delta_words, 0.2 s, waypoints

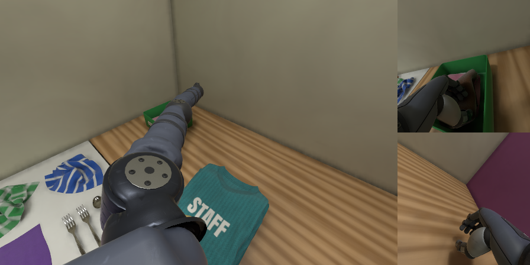R 474 530 -204, 24 97 8, 91 -26 32, 22, tips 15 28 124, 21 66 125, 4 66 125, -12 66 121, -28 68 110. L -116 523 821, -3 98 20, 98 7 -19, 29, tips 15 -24 124, 21 -69 126, 5 -68 125, -12 -68 121, -28 -72 109. Base. Head 63 39. Camera 602, 0 63 78, 100 0 0

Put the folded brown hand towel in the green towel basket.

R up 1t500499500i500500500m500500500r499500500l500500500 L left 7 up 1 away 1 tipaway 0 open 1t500500500i500500500m499498500r499497501l500500499 B500500500
